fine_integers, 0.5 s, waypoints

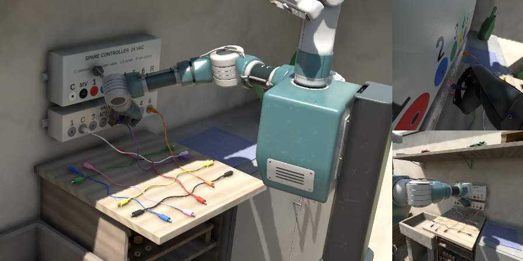R 702 -283 102, 45 -13 -89, -27 -96 1, 0, tips 15 37 105, 18 59 107, 7 45 63, -10 43 55, -22 42 51. Base. Camera -290 1286 864, 39 -84 -38, -89 -45 9
70237,-28284,10158,29541,-3982,7276,44,1535,3664,10506,1846,5871,10745,671,4545,6288,-1027,4337,5536,-2231,4156,5080,0,0,0

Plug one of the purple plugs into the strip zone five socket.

71383,-28490,10241,29549,-3948,7328,30,2034,5636,9314,2232,4046,9437,673,4543,6297,-1039,4351,5496,-2190,4152,5112,15,-1,2
